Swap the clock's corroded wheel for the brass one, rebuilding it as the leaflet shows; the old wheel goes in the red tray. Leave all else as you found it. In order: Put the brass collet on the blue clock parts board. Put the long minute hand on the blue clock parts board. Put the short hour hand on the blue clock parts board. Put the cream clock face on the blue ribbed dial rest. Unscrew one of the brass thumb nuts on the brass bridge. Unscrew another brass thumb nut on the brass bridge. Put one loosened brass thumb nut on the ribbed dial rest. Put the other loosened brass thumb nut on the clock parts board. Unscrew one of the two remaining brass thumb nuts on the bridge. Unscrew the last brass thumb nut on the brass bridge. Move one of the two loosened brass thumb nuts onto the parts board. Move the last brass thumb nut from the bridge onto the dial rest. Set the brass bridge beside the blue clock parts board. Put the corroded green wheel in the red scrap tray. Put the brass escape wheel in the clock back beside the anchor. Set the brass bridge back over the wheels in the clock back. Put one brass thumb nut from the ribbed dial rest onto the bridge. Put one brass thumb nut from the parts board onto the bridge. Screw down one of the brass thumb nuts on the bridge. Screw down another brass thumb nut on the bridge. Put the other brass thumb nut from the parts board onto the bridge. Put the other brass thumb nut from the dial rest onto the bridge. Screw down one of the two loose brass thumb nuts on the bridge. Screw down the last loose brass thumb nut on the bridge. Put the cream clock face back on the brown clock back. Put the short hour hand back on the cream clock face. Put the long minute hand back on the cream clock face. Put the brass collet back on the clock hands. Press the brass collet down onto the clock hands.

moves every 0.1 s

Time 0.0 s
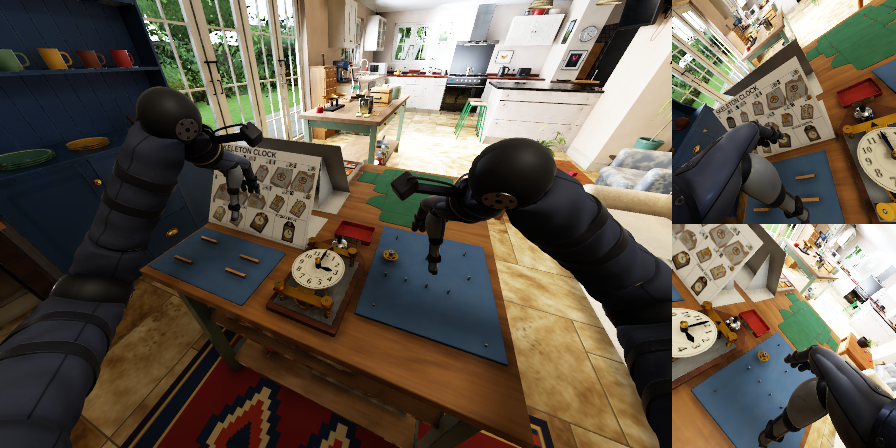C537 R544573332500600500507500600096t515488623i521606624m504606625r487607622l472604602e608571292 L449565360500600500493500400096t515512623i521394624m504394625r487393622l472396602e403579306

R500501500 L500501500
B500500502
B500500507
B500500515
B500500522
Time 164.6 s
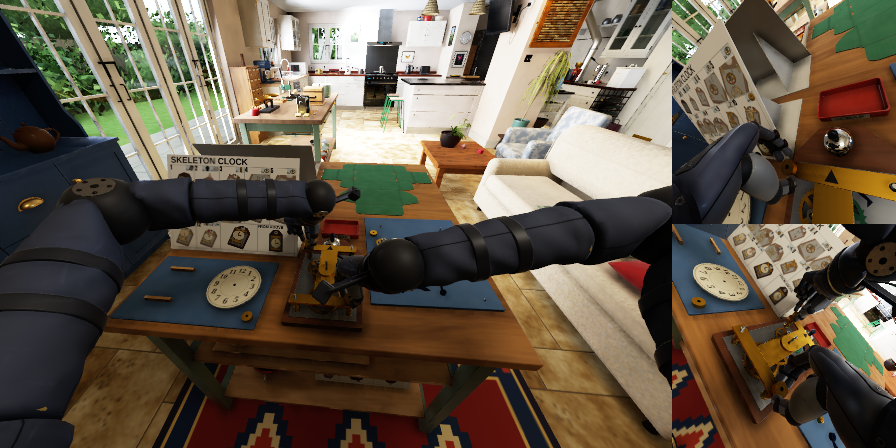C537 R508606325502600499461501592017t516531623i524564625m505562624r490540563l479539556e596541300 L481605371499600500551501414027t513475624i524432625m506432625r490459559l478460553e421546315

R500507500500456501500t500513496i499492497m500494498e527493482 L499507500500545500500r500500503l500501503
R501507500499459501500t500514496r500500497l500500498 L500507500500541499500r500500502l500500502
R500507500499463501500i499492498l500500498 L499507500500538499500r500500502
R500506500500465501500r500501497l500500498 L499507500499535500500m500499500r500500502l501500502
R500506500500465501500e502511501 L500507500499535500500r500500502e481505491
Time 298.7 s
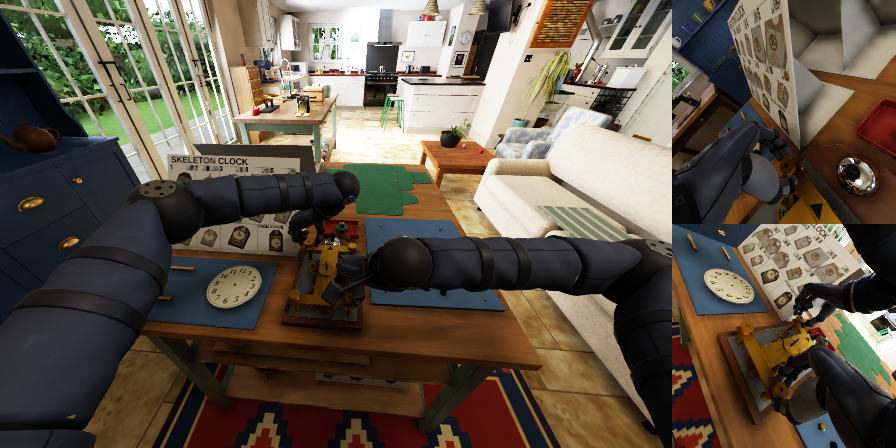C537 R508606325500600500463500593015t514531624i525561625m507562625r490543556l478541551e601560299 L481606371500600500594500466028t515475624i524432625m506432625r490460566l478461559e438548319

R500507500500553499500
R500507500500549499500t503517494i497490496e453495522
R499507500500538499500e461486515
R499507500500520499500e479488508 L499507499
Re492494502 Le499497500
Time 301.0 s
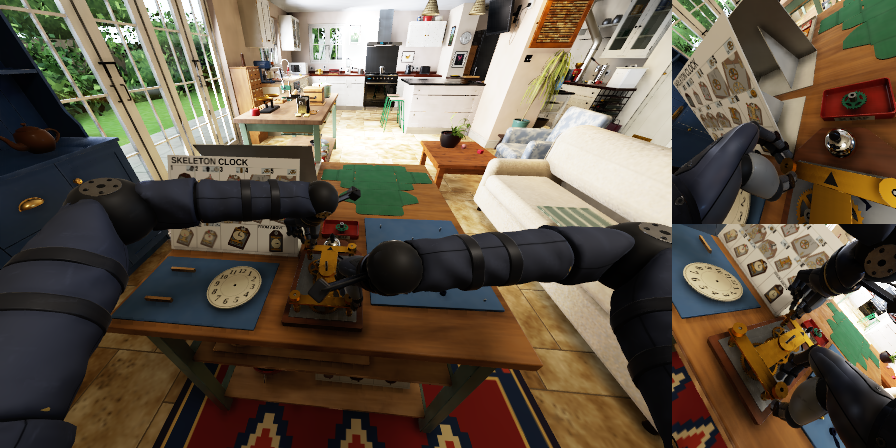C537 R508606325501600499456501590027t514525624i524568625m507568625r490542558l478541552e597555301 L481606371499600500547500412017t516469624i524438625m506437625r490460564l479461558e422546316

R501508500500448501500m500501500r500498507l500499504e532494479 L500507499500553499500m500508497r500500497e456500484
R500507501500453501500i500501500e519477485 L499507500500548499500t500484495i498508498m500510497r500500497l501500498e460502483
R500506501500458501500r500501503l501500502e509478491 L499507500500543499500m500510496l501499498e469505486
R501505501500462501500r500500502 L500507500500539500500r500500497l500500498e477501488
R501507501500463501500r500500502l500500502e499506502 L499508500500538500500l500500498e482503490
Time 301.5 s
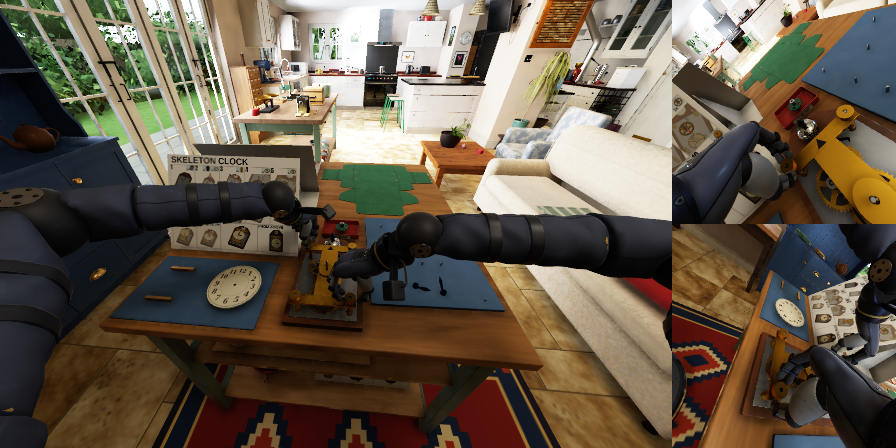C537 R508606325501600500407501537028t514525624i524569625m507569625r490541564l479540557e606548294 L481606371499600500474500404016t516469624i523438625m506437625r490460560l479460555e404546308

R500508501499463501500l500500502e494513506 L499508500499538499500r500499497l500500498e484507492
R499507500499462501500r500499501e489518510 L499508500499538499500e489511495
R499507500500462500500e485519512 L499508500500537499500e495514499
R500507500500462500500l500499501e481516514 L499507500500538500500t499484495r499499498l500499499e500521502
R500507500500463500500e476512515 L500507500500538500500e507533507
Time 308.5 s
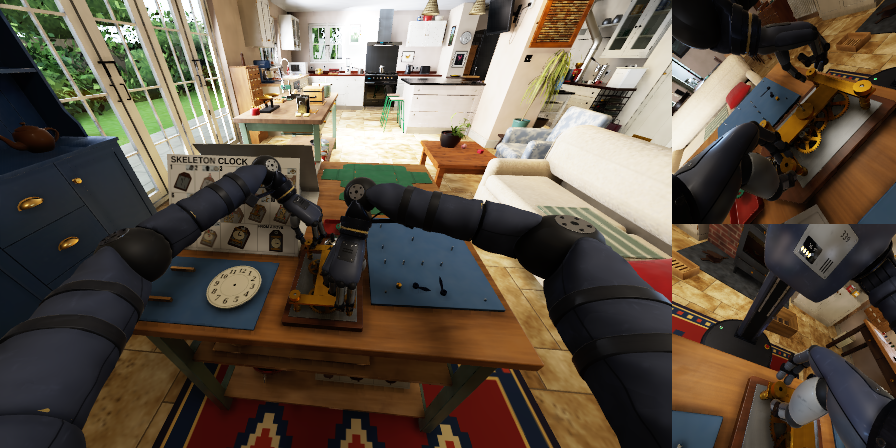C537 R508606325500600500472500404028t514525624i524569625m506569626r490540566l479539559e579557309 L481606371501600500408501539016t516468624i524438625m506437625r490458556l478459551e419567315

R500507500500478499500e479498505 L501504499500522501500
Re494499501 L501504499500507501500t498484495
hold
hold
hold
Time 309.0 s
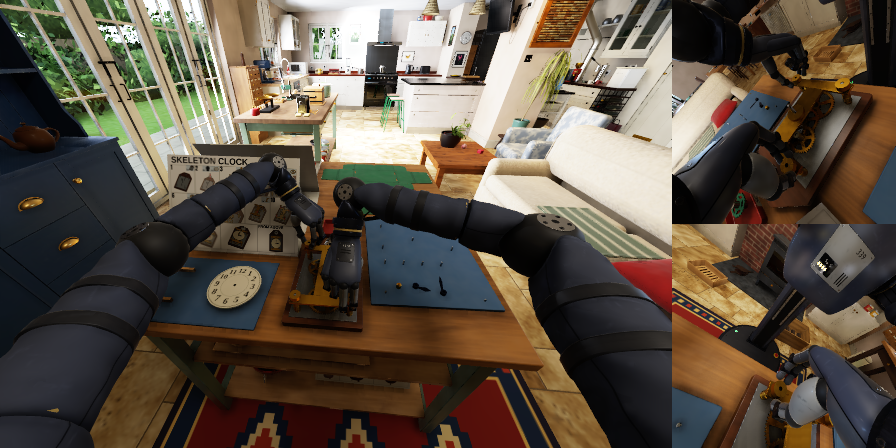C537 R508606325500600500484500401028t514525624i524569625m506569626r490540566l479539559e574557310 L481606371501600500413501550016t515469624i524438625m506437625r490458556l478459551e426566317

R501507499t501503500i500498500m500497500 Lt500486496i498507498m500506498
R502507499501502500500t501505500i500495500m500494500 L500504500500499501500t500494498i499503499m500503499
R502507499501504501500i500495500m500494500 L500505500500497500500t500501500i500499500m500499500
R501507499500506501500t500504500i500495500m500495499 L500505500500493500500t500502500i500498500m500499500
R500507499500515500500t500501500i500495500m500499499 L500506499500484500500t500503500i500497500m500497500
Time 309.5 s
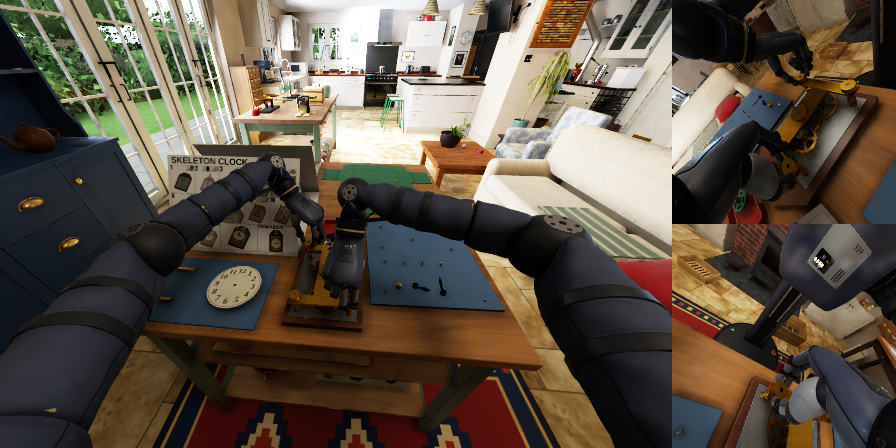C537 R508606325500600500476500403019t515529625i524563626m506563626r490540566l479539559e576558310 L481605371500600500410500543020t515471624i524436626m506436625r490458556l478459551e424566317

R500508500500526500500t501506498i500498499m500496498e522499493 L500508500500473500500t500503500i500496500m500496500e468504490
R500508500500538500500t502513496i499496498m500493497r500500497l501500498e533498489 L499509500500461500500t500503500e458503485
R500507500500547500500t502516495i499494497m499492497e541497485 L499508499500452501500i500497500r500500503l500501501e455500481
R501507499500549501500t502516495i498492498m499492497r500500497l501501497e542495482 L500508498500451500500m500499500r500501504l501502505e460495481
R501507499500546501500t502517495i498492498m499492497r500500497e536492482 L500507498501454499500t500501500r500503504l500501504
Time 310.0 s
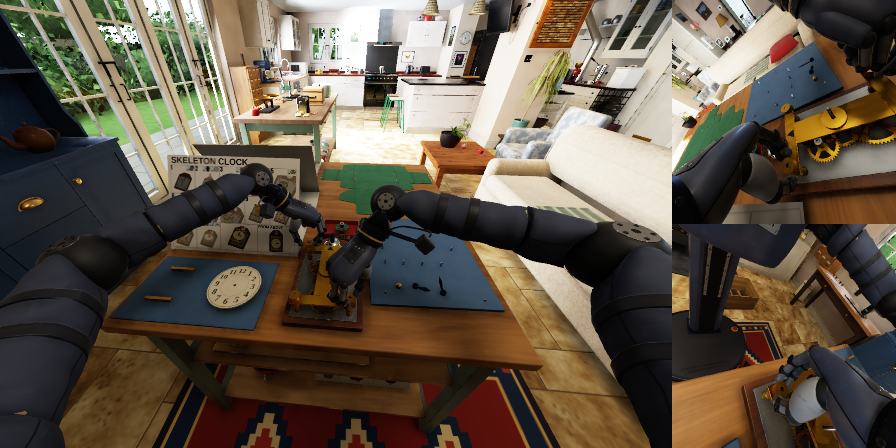C537 R508607325501600500421501439016t515531624i524563625m506562625r490540563l479539557e593556304 L481606371499600500403499476027t515474624i524431626m506432625r490458559l478460553e405566309

R500507499500543501500m500492497r500500497l500500498e531488482 L500507499500456499500r500501505
R500507500500541501500r500500497l500500498e525481483 L500508500500457499500r500501505l500500502
R500507500500540501500t502514496i499493498m500493498r500500497l500500498e518472484 L500508500500458500500i499500500r500500504e498496497
R500507499500540500500t502511497i499494498m500495498l500501498 L501507499500460500500
R500507499500537500500r500501498l500501498 L501508500500462500500r500500501l500500502
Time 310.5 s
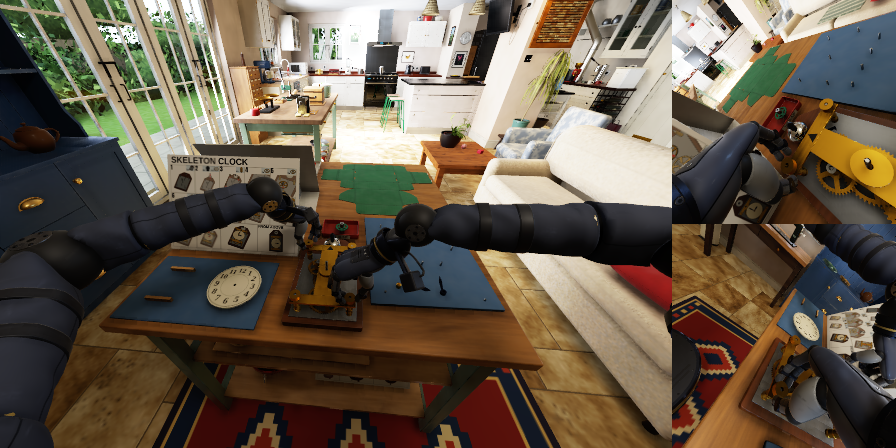C537 R508606325500600500401500511016t515531624i524563625m506562625r490540559l479540553e604544295 L481605370500600500447500415028t515475624i524431626m506431625r490460565l478460557e400562307

R500507500500533501500t502513496m500493497l500501498 L500508501500465500500r500500501
R500507499500531500500t502515495i499493497r500501498e498484497 L500507500500467500500
R500507499500532499500t502513496i499493498r499501499l500501499e499504502 L501507500500467500500l501500501
R500507499500537500500t502511497m500494498r499501499e495514507 L501508500500463501500
R500507500500542500500t503513496m500493497r499502499 L501508500500459501500
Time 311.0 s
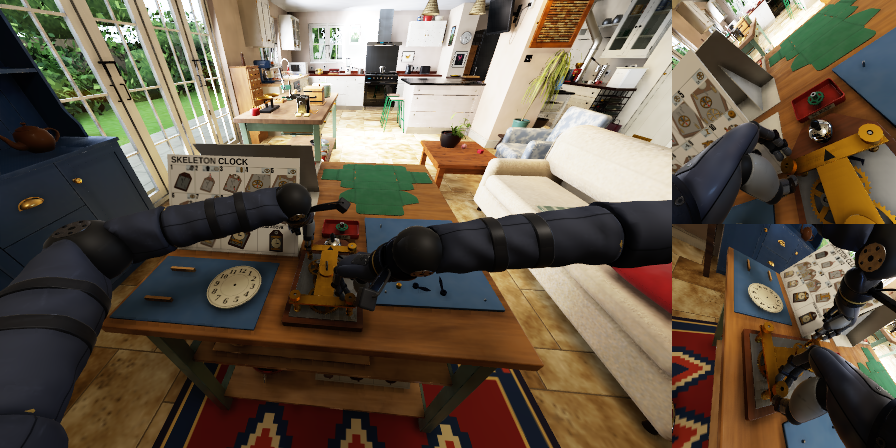C537 R508606324500600500425500566016t515532624i524563625m506563625r490542556l478542551e604540294 L481606370500600500509500400028t515475624i523431626m506431625r490460566l479460559e409561312

R500507500500546500500t503516495i498491497m500491497 L501507500500454501500
R499507500500551500500e463498521 L500508500499448500500l500501500e546499517
R499507500500554500500e453496523 L501508500499445500500e550486514
R500507500500551499500e451497521 L501508500499448501500e549476509
R500507500500542499500e458498515 L500507499500458501500e541477506
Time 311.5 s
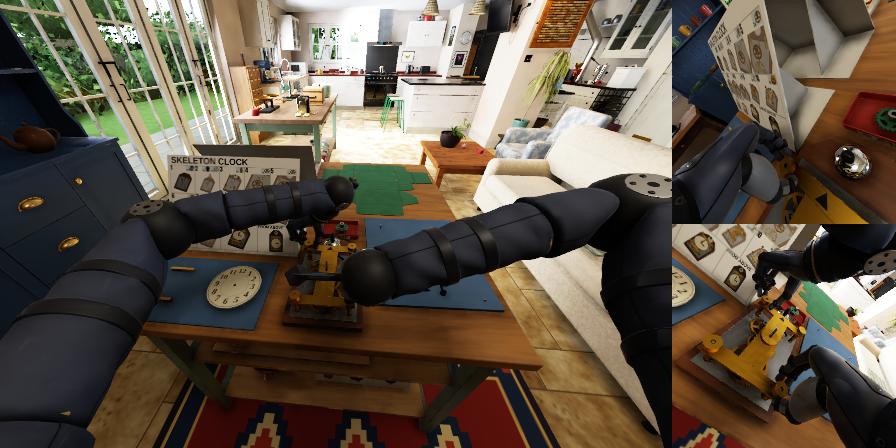C537 R508606325499600500513500599016t516532624i524563625m506562625r490543556l478542551e585539304 L481606371500600500588500453028t515475624i523431626m506431625r490460566l478461559e431556319

R500507500500524499500e475499508 L500506499500476501500e523487502
Rt501515495m500493497e490500503 Le509495500
R500507499500501499500t500511497i499494498m500495498 L500507500
hold
hold
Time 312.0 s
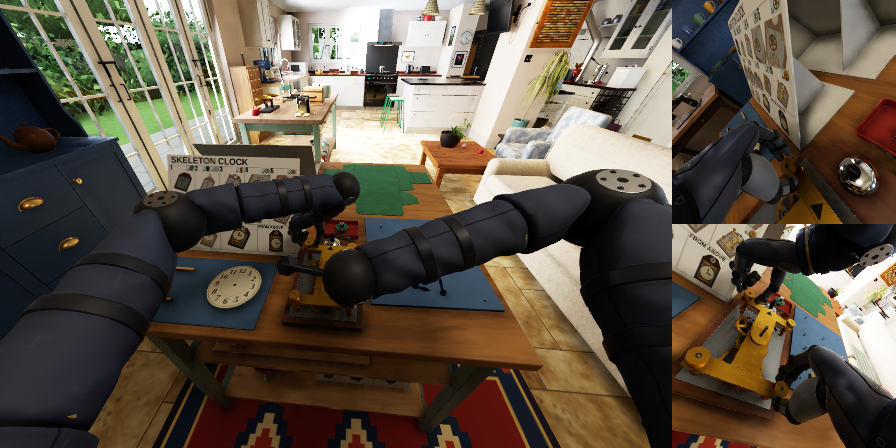C537 R508606325500600501526500597016t516531624i524563625m506562625r490543556l478542551e579539306 L481606371500600500594500465028t515475624i523431626m506431625r490460566l478461559e437553319

Rt500507498i499496499m500497499 Lt500496500i500506500m500505500
R500507500500499500500t500502500i500499500m500499500 L500507500500501499500e500494500
R500507500500497500500t500499500i500501500m500501500 L500507500500503499500t500496501i500506500m500505500e496495499
R500507500500493500500t500498500i500502500m500502500 L500507500500507500500t500496501i500504500m500504500e494497499
R500507500500484500500t500497500i500504500m500504500 L500508499500516500500t500500499i500502499m500501499e486497498
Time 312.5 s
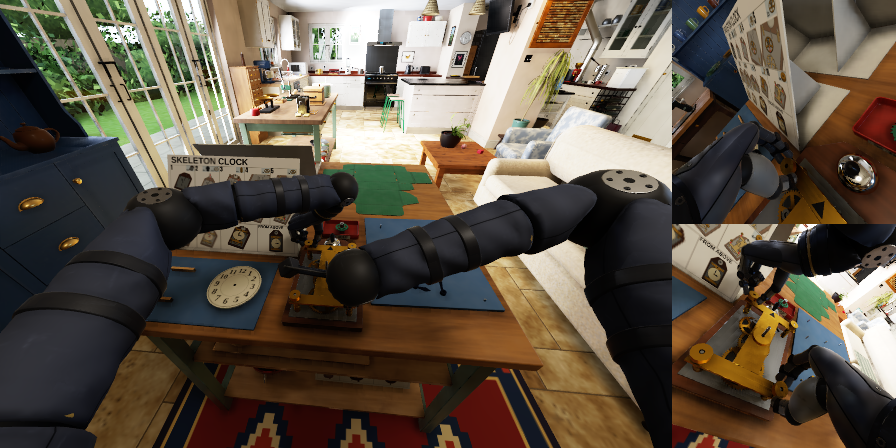C537 R508606325500600500518500598021t516529624i524565625m506565626r490543556l478542551e580539306 L481606371500600500591500458019t515471625i524437626m506437626r490460566l478461559e436551319

R500507500500474500500t500497500i500504500m500504500 L500508499500527500500t501493497i499505498m500504498r500500499e477493496
R501507500500459500500i500501500 L500507500500542500500t501486495i499507497m500506497r500500497l501500497
R501507499500448500500t500498500i500501500m500502500r500498504l501498502e548504478 L500506500500553500500t500488497i499507498m500505498
R501507499500449500500r500499503l501497503e543503478 L500506499500552500500t500488497m500505498r500500497
R500507500500455501500r500498506l500498505e528498482 L500506499500546499500t500486496i499507498m500506498r500500497l501499497
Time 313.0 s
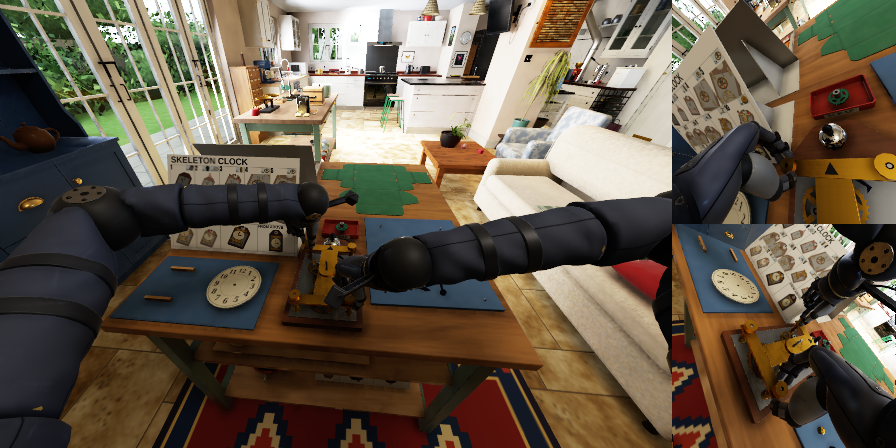C537 R508606324501600500443500582028t515526624i524569625m506569626r490541559l479539554e599540298 L481606371499600499532500405016t516469624i524438625m506438625r490460563l479461556e417548315

R500507500499459501500t500499500r500500504e518493486 L500507500500542499500t500485495i499509497m500507497r500500497
R501507500500462501500r500500504l501500503 L500507500500538499500t500484495m500508497r500500497l500499498
R501506501500465501500r500500502l501500502 L500506500500535499500r500499497l500500498
R500507501500467501500r500500502 L500506500500534499500l500500498
R500507501500466501500r500500502l500500502e504530505 L500507500500535499500r500499498l500499498e484503490
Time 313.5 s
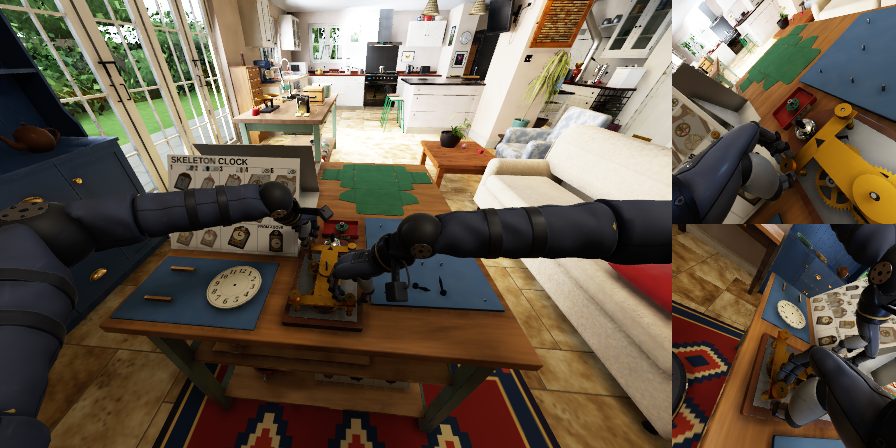C537 R508606325500600501404500529028t515525624i524569625m506569626r490541564l479539558e605540294 L481606370500600499465499406015t515469624i524438625m506438625r490459558l479460552e403551308

R500507500500464500500e500537508 L500507500500537500500
R501508500500462500500r500499501e491530511 L500507500500539500500t502484495r500499498
R500507500500461500500r500499501 L500507500500539499500
R499507500500461500500 L500506500501539499500
R499507500500461500500e487511509 L500506500501540500500r499498499l500499499e510529507
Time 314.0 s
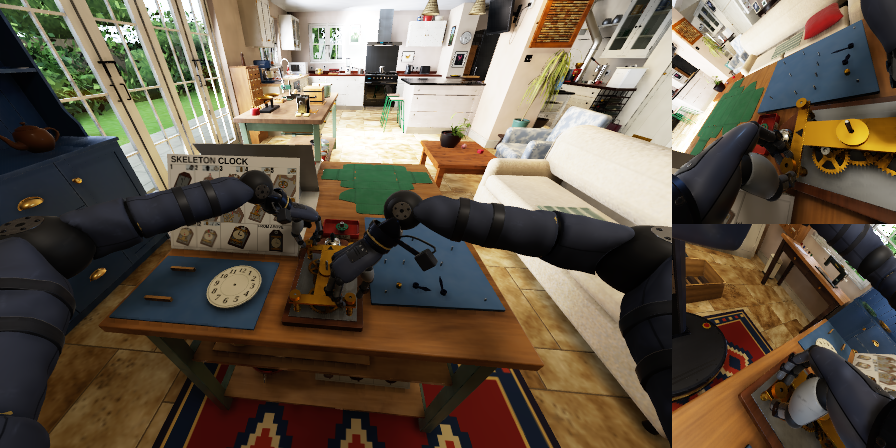C537 R508606325500600500408500461028t515525624i524569625m506569626r490540566l478539559e600555300 L481606371500600500412500452015t516469624i524438625m506438625r490458556l479459551e400556307

R500508500500459500500 L500506500500543500500e520537511
R500507501500453499500 L500507500500548500500e533531516
R499508500500449499500 L500507500500552500500
R500508500500450499500 L500507500500551500500
R500507500500457499500 L500506500500544500500
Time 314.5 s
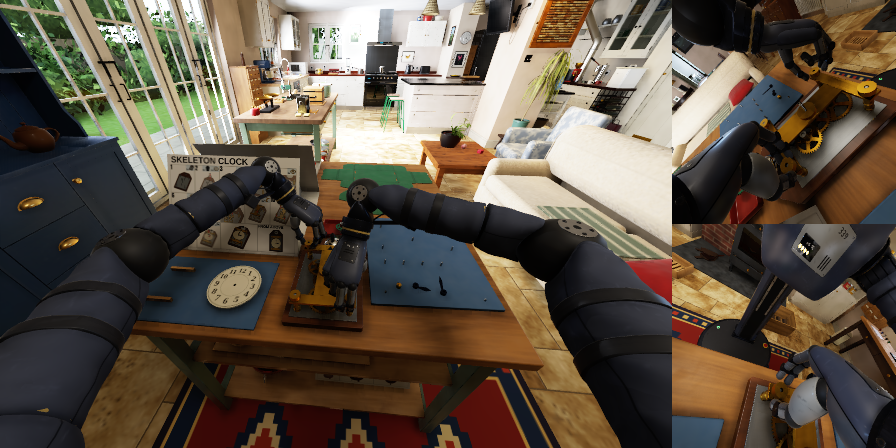C537 R508606325499600500470499405028t515525624i524569625m506569626r490540566l478539559e580559308 L481606371501600500407501536015t516469624i524438625m506438625r490457556l478458550e418568315

R500507500501475499500 L500506499500526500500
R500508500501491499500 L500506499500510501500
hold
hold
R500507500500501500500t500505500i500496500m500494499 L500506500500499501500t499489496i498506498m500505498
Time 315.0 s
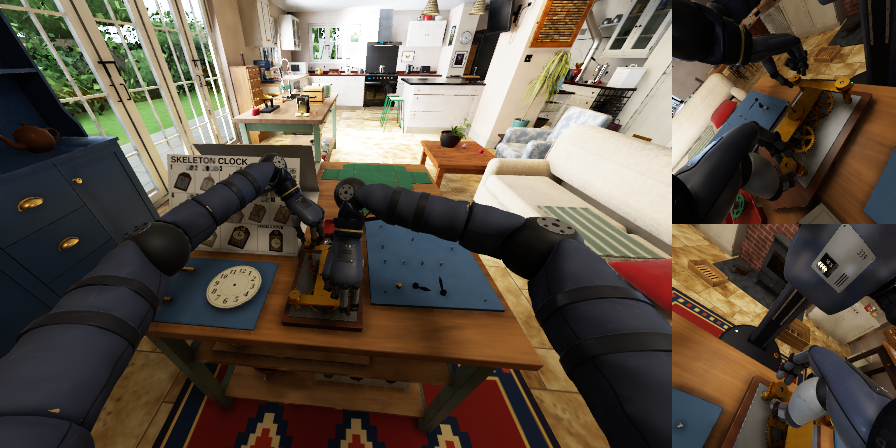C537 R508606325500600500484500401028t515525624i524569625m506568626r490540566l478539559e574559310 L481606371501600500414501550015t516469624i524438625m506439625r490457556l478458550e426566317

R500507500500502500500e501497500 Lt500497499i499502499m500501499
R500507499500504500500i500495500m500495500e503497500 L500507500500497500500t500501500i500499500m500499500
R500507499501506500500t500504500i500495500m500499500e506498498 L500507500500493500500t500502500i500498500m500498500
R500507500500515500500t499500500i499500500e512501497 L500507499500484500500t500503500i500497500m500497500
R500507500500526500500t501507498i499498499m500497499r500500499l500500499e522501494 L499507500500473500500t500504500i500496500m500496500
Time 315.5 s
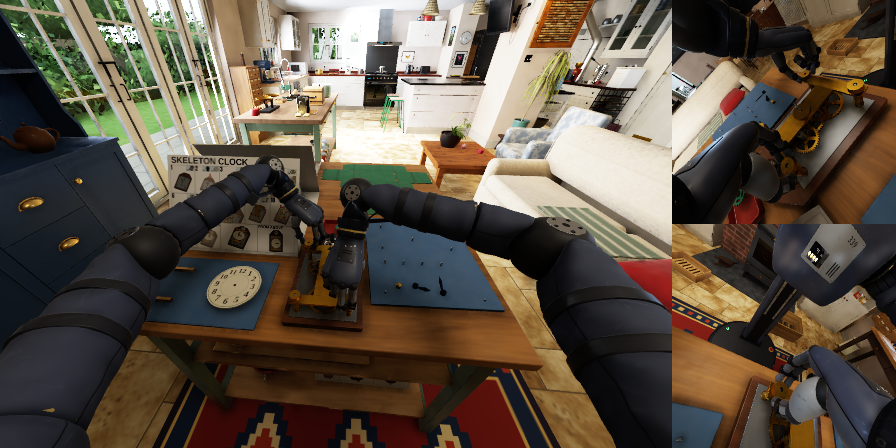C537 R508606325500600500467500406020t515529625i524564626m506564625r490540566l478539559e577558309 L481606371500600500406500534022t516473624i524435625m506435625r490457556l478458550e422567316

R500507500500538500500t502513496i499495498m500494498r500500497l501500497e534501489 L499507500500461501500m500497500
R501507499500547500500t502514496i499493498m500494497e542498485 L499507499500452501500t500501500i500498500m500497500r500502504l500502504e454498481
R501507499500549501500t503515495i499493498m500494497r500500497l501501497e544495481 L500507498501451500500i500499500r500501504l500501503
R501507499501546501500t503516495i499492498m500494497r500500497e538491481 L501506498501454499500r500502507l501502505
R500506499500543501500l501501498e532489482 L501506499501456499500t499501500r500501504l501501503
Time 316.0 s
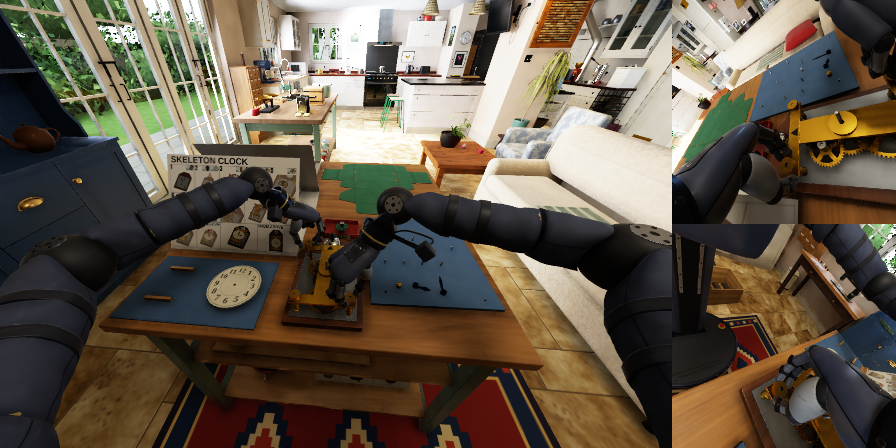C537 R508606325501600501409501460016t514531624i524563625m506562624r490540561l479540555e596556302 L481606371499600500411499454027t516475624i524432625m506431625r490459562l478460555e402565308

R500506498500542501500t504516495r500500497l500500498e526482483 L500507499500457499500i499499500m501500500r500500503e489491494
R500507498500541500500l500500498e519471484 L500507499500458499500r500500502l500500502e497497497
R500507498501540500500r500501497l500500498 L501508499500459500500r500500502
R500506498501537501500 L500506500500462500500r500500502l500500502
R500506498500534501500r500501498l500501498 L501506500500465500500r500500502
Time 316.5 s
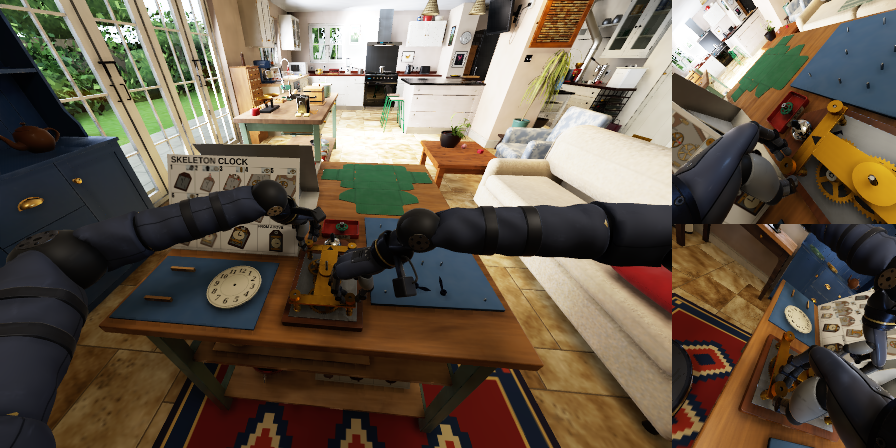C537 R508606325500600500405500530016t514532624i524563625m506562624r490541558l479540552e605543294 L481606370500600500465500406029t515475624i523431625m507432625r490459565l478461558e401562307

R499507498500532500500e498486498 L500507500500466500500l501500501
R499507498500533499500e499506503 L500507500500466500500l501500501
R499507498500537500500t505516495r500501499l500501499e495513507 L500507500500462501500
R499507499501541500500 L501507500500458501500
R499507499501546500500 L501507500500454501500
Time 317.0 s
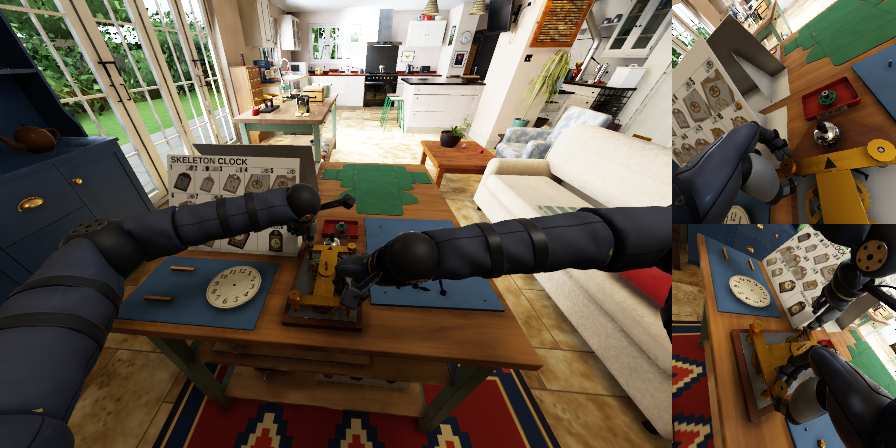C537 R508606325500600500445500583016t514532624i524563625m506562624r490542556l478542551e602543296 L481606371500600500534500406029t515475624i523431625m507432625r490459566l479461559e412562313

R498507499501551500500t505515495r499502499 L500507500499448500500e545497515
R498507499501553499500e452495524 L500508499499445500500e550485514
R498506500500551499500e449496522 L501507499499448501500e549475509
R498506500501541499500e458498516 L500506500500459501500e539477505
R498506500501522499500 L500506500500478501500e522488502
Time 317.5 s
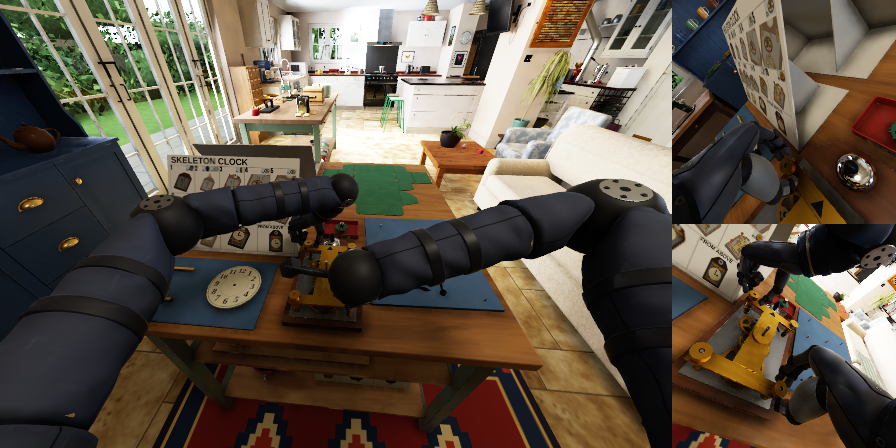C537 R508606324499600500524500597016t515532624i524563625m506562624r489543555l478542550e581542306 L481606371500600501593500464029t515475624i523431625m507432625r490459566l479461559e435554319

Le507495500
hold
hold
Rt503509497i499495498m500496498 Lt500496500i500504500m500504500
R499507500500498500500t501502500i500499500m500499500 L499507500500502499500e498496500
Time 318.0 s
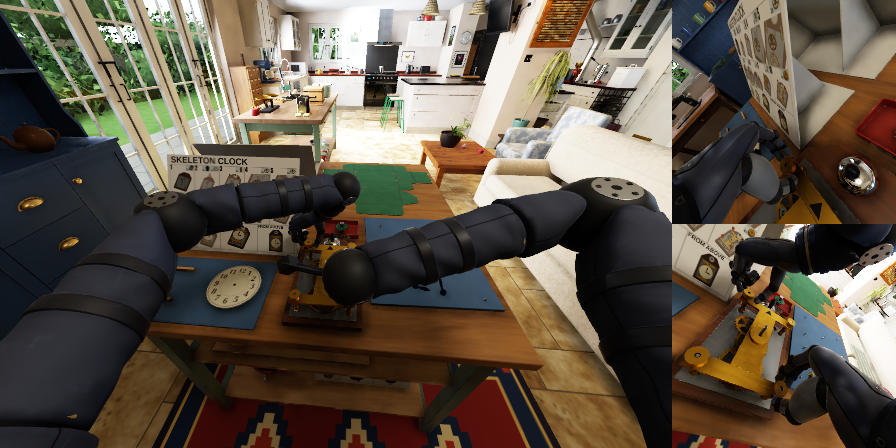C537 R508606324500600500526500596017t515531624i524564625m506562624r489543555l478542550e580542307 L481606371500600500594500465025t515473624i523433625m507434625r490459566l479461559e437553319

R499507500500496500500t500499500i500501500m500501500 L499507500500504499500i500504500m500505500e495494499
R499506500500493500500t500498500i500503500m500503500 L500507499500507500500t500497500i500504500m500505500
R499507500500485499500t500497500i500504500m500504500 L500508499500516500500t500497500i500504500m499500500
R499507500500474500500t500497500 L500508500500527500500t500497500i501500500
R500507500500459500500m500502500e539501484 L500507500500542500500t500496499i500502499m500504499r500500499
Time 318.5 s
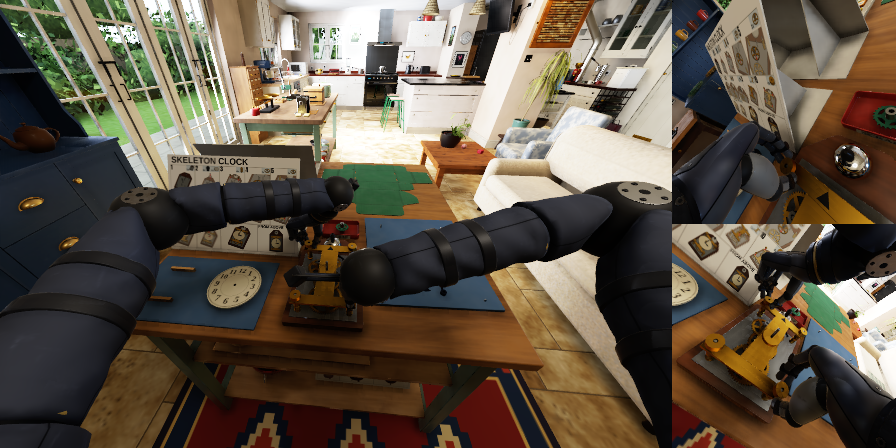C537 R507606324500600500496500600025t514527624i524568625m506567625r489543555l478542550e586542305 L481606371500600500578500438019t515471624i524437625m506435625r490459566l479461559e431551318

R502507500500448500500r500499501l500499501e548501477 L500507500500553500500t501489497i499505498m500507498r500500497l500500497
R502507500500449500500t500499500m500501500r500499502e543501477 L500507499500552500500t501483494i498508497m500510496
R500506500500454501500t501498500r500498506l501498505e529497481 L499507499500546499500r500500497
R500507500500458501500m500501501r500499504l501499504e518495486 L498507500500542499500i499508498m500510496r500500497l501499498
R500507501500462501500r501497504l500500504 L498506500500539499500t499484495l501499498
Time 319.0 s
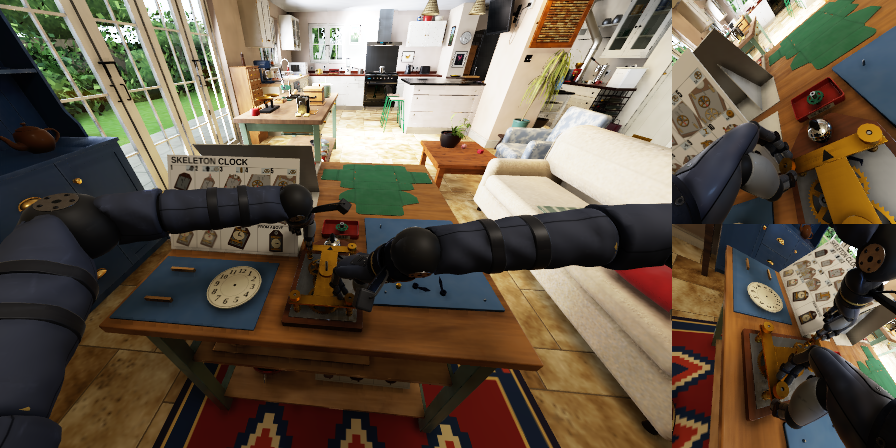C537 R508607324501600500426501567028t515525624i524568625m506568625r490541560l478540555e603541295 L481607370500600499509499400016t517469624i523438625m506438625r490459562l479460556e410550312

R500507501500465501500r501498504l501499504 L499506500501536499500r500500497l501499498
R500507501500466500500l501499504 L499507500501535499500l500500498e478503488
R500507501500465500500r500500502e499514504 L499507500500536500500r500499497l500500498
R500507500500463500500r499501501e496519507 L499506501500537500500
R500507500500463501500r499501501e491522510 L499507501500538499500r500499498l500499498
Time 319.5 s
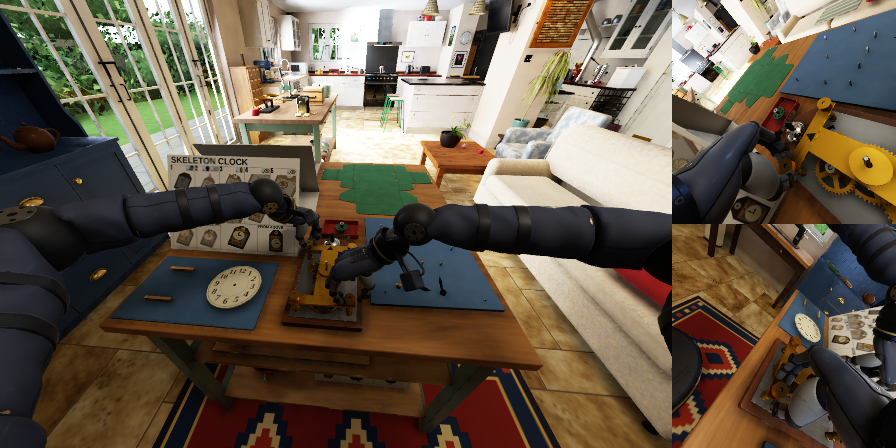C537 R508606325501600500400501509028t515525624i524568625m506568626r490539565l479539559e604546296 L481606370499600500445499416016t517469624i524439625m507437625r490459558l479460553e400552307

R500507500500462500500r500501501 L499507501500538499500
R500507500500461500500 L499506501500539499500t499484495r500499498
R500508500500461500500r500500501e487511509 L499506501500539499500e510530507
R499508501500459500500e470510517 L500506502500542500500e521540511
R499507501500453499500e460509519 L499507502499548500500e534532515
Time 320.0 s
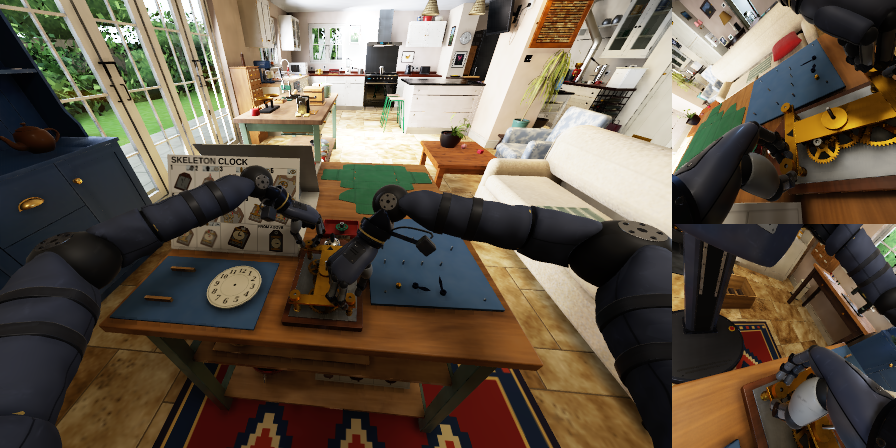C537 R508606325500600500425500434028t515525624i524568625m506568626r490540566l479539559e594556303 L481607371499600500402499482016t517469624i524439625m507438625r490458556l478459551e404565309

R499508500500449499500e455507519 L499507502499552499500
R500508500500450499500e456500515 L500507501500551499500
R500508501500458499500 L500506501500544500500
R500507501500475499500 L500506501499526500500
L501506501499509500500
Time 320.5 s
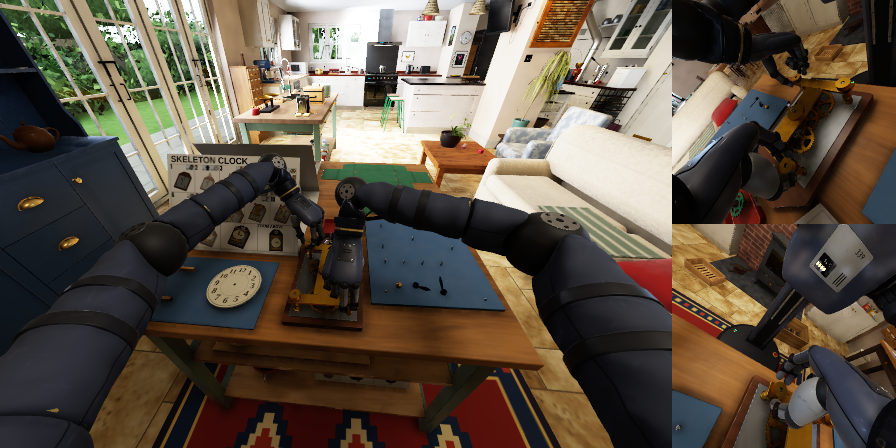C537 R508606325500600500483500401028t515525624i524568625m506568626r490540566l479539559e575557310 L481606371500600500413501549016t517469624i524438625m507438625r490458556l478459551e425566317

L501506500500502500500
Lt497484495i499507498r499499500
hold
Rt500503501i500495500m500494500 Lt498489497i499505499m499507498
L501506501500499500500t500497499i500501499m500502499r501500500
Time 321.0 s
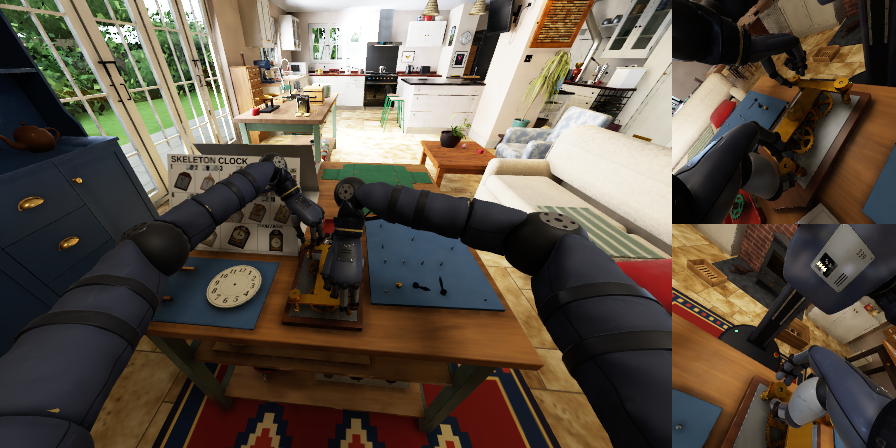C537 R508606325500600500484500401024t515526624i524566626m506565626r490540566l479539559e574557310 L481606371500600500414500551016t516469624i524439625m506437626r490457556l478459551e426566318

R500508500500501500500t500504500i500494500m500494500 L501507501500498500500t501501500i500499500m500499500r501501500
R500508500500503500500t500506500i500496500 L501507501500496500500t500502500i500498500m500498500
R500507500500508500500t500502499i499499499m500499499 L501507500500493500500t500503500i500497500m500497500
R500507501500517500500t501508498i499496499m500496498r500500499l500500499 L500507500500483500500t499503500i500496500m500496500
R500507500500527500500t501515495i498492497m500492496r500500497l500500497e524498493 L499507500500472500500t500503500
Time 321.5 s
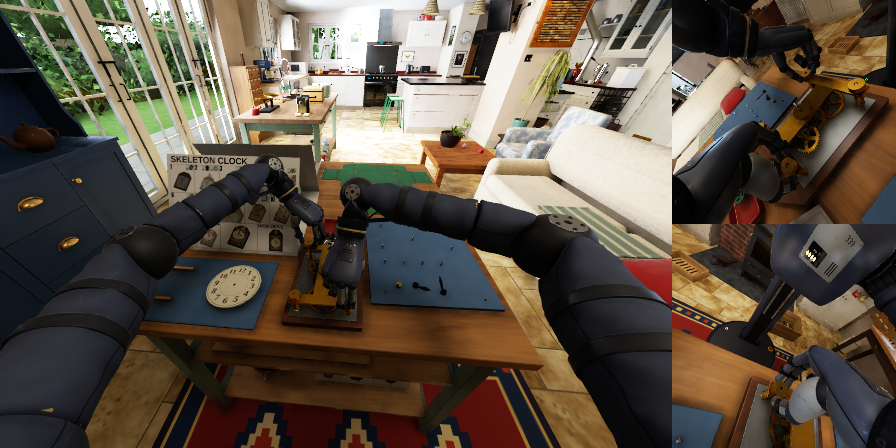C537 R507606325500600500466500406017t515530624i524563626m506562625r490540565l479539559e577557309 L481606371500600500406500533025t517474624i524434625m507433626r491458556l478459551e421567316

R501507500501539500500t502518494i498490497m499491496l501500497e535497489 L499508499500460500500t500501500i500498500m500497500r500500501l500501501e457503484
R501507500501547500500r500500497e542497484 L499507499500452500500t499501500i500498500r500501504l500501504e455496481
R501507499500548501500t503517495i499490497m499491497r500500497l501501498e542496482 L500506499500451499500l500501503
R501507499500546501500l501500498e536491482 L501507499500454499500t498501500r499501506l501501505
R500507499500544501500r500500497l500500498e531487482 L501507499500456499500l501501504
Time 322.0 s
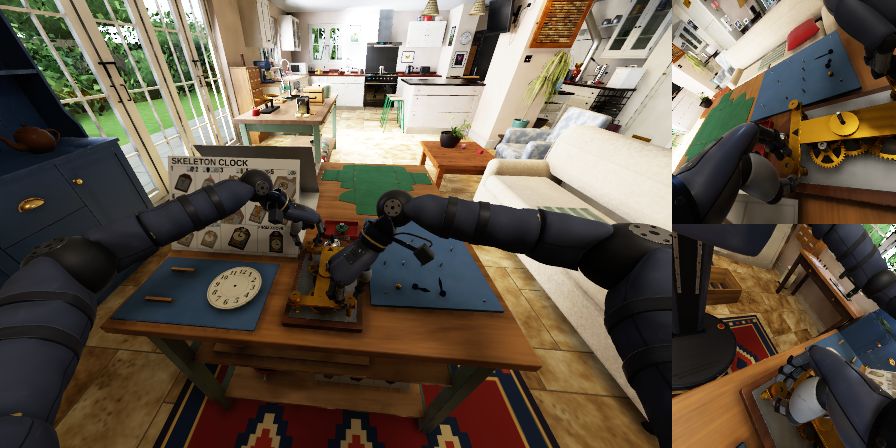C537 R508607325501600500408501461015t514530624i524562625m505560625r490540561l479539555e596555302 L481607371500600500412500452029t515475624i524431625m507431626r490459562l479461556e402566308

R500507499501542501500l500500498e525479483 L500508499500457500500r500501504l500501504e488495494
R500507499501540501500r500501497l500500498e518470484 L500506499500458500500r500500502l500500502e497499498
R500507499500539501500e510465487 L501506500500460500500r500500502e503498504
R500507499500536500500t504518494m500493497r500501498l500501499 L501506500500463500500e508496505
R500507499500533500500 L500507500500465500500e512497507
